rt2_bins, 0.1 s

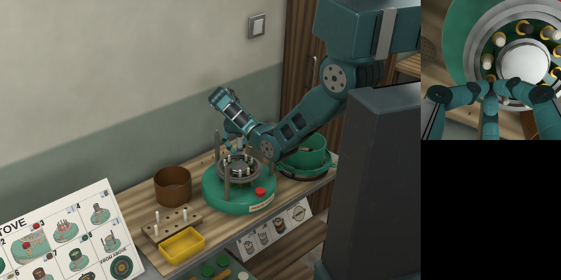R 532 107 152, 0 0 -100, -37 93 0, 7, tips 0 -11 151, 11 6 151, -10 6 151. Base. Camera -667 501 1008, 82 -20 -54, -26 -97 -3

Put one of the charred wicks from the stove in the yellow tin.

0 128 128 143 127 128 137 255 128 128 128 128 128 128 128 128 128 128 128 128
